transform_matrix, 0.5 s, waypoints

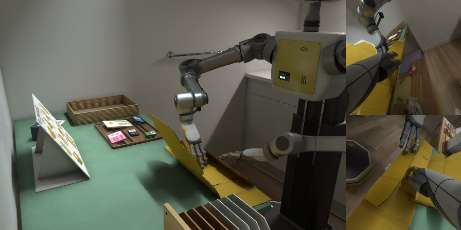R 574 -134 821, 1 -30 -95, 2 95 -30, 41, tips 30 105 101, 29 155 104, 4 169 106, -19 157 105. L 457 106 801, 7 -17 -98, -34 92 -18, 39, tips 30 -105 101, 29 -155 105, 5 -165 111, -23 -162 95. Base. Camera 1198 839 1396, -46 -83 -33, -88 48 0
right matrix: -1.000 0.025 0.013 0.574 0.019 0.953 -0.302 -0.134 -0.020 -0.302 -0.953 0.821; gripper: 0.041; thumb: 0.030 0.105 0.101; index: 0.029 0.155 0.104; middle: 0.004 0.169 0.106; ring: -0.019 0.157 0.105
left matrix: -0.937 -0.343 0.071 0.457 -0.350 0.922 -0.167 0.106 -0.008 -0.182 -0.983 0.801; gripper: 0.039; thumb: 0.030 -0.105 0.101; index: 0.029 -0.155 0.105; middle: 0.005 -0.165 0.111; ring: -0.023 -0.162 0.095
base: 0.000 0.000 0.000

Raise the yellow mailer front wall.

right matrix: -1.000 0.008 -0.003 0.570 0.009 0.927 -0.375 -0.140 0.000 -0.375 -0.927 0.812; gripper: 0.026; thumb: 0.031 0.105 0.101; middle: 0.010 0.142 0.130; ring: -0.019 0.156 0.105
left matrix: -0.960 -0.278 0.022 0.395 -0.279 0.957 -0.078 0.180 0.000 -0.081 -0.997 0.817; thumb: 0.030 -0.104 0.102; index: 0.029 -0.155 0.104; ring: -0.027 -0.157 0.102
